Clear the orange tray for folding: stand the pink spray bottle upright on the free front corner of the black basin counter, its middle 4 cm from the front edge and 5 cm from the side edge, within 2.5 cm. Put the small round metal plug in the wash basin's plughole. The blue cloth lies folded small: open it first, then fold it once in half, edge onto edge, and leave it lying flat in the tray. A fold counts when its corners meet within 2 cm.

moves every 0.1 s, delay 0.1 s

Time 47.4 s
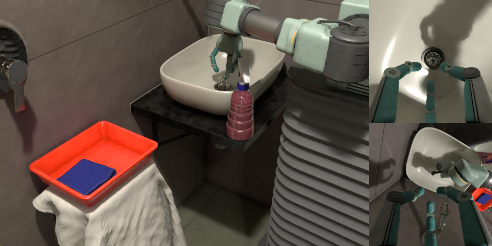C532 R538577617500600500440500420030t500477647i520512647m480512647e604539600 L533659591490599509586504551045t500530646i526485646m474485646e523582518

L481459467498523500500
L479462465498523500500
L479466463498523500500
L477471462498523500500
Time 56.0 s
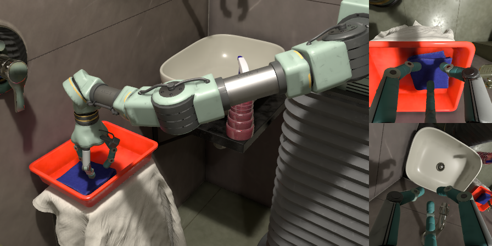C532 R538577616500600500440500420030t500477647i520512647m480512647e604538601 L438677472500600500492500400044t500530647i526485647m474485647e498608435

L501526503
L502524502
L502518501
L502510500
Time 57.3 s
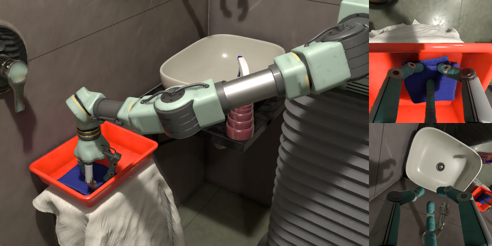C532 R538577616500600500440500420030t500477647i520512647m480512647e604538601 L438688473500600500492500400032t500523647i521488647m478487647e499613440

Lt500495500i495503500m504503500
Lt500495500i495503500m504503500
Lt500495500i495503500m505503500
Lt500495500i495503500m505503500
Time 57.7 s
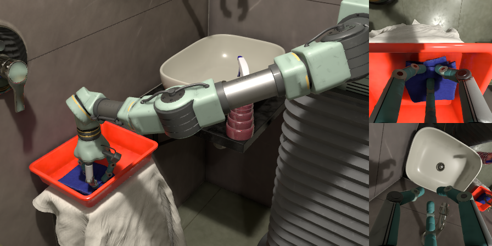C532 R538577616500600500440500420030t500477647i520512647m480512647e604538601 L438688473500600500492500400021t500517647i515491647m481490647e499613440

Lt500495500i494503500m505503500
Lt500494500i494503499m506503499
Lt500494500i493504499m506503499
Lt500493499i492504498m507504499
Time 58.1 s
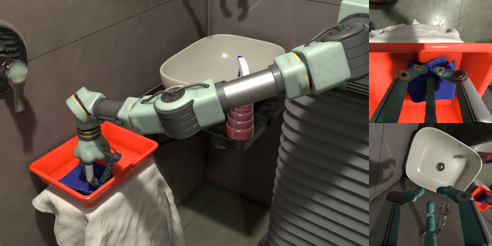C532 R538577616500600500440500420030t500477647i520512647m480512647e604538601 L438688473500600500492500400013t500513648i512493648m485492648e499613440

Lt500493499i492505498m507504499
Lt500498498i496503497m508504498
Lt500490495i486509492m512507493
Lt500478487i471517479m527515481
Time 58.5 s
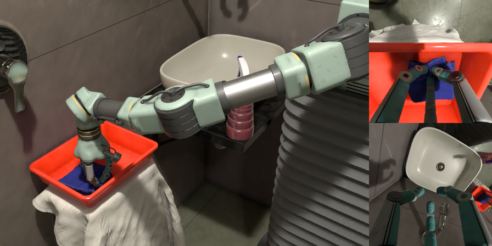C532 R538577616500600500440500420030t500477647i520512647m480512647e604538601 L438688473500600500492500400009t500510647i511493649m488493648e499613440

Lt500468479i460523464m537521467
Lt500467476i459525459m539523463
L502497501m538523463
L500492502
L499486503
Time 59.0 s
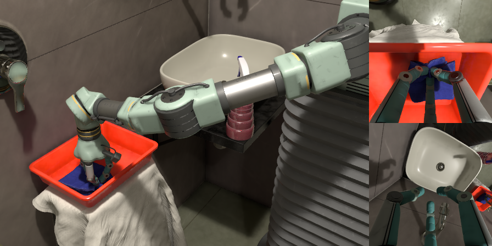C532 R538577616500600500440500420030t500477647i520512647m480512647e604538601 L438688473500600500492500400005t500508646i509493648m490493647e499612440

L497478504
L496473504
L496473504
L496477503
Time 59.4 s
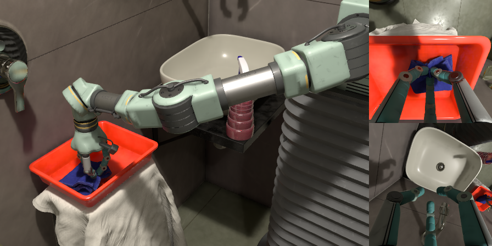C532 R538577616500600500440500420030t500477647i520512647m480512647e604538601 L436680475500600500492500400005t500508646i509493648m490493647e498609441

L499485502
hold
hold
L502498500
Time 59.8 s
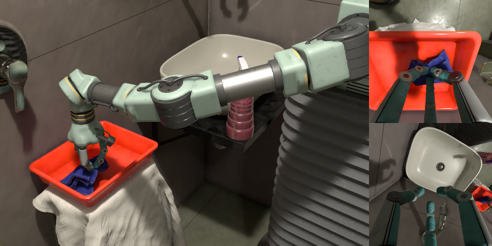C532 R538577616500600500440500420030t500477647i520512647m480512647e604538601 L435677475500600500492500400005t500508646i509493648m490493647e497607441

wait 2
L503504499
L505510498
L507518496e501507501
L508521495
L508521495
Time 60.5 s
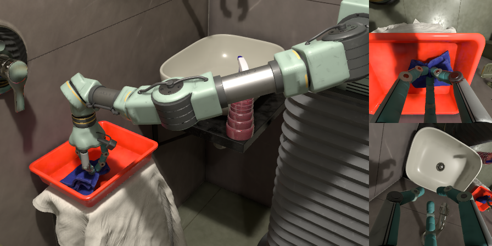C532 R538577616500600500440500420030t500477647i520512647m480512647e604539600 L436682474500600500492500400005t500508646i509493648m490493647e498609440

L507517496
L506511498
L504504499
hold
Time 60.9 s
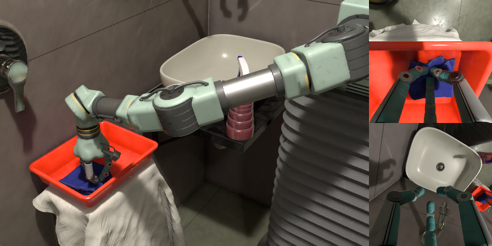C532 R538577616500600500440500420030t500477647i520512647m480512647e604539600 L438688473500600500492500400005t500508646i509493648m490493647e498612439

hold
hold
hold
hold
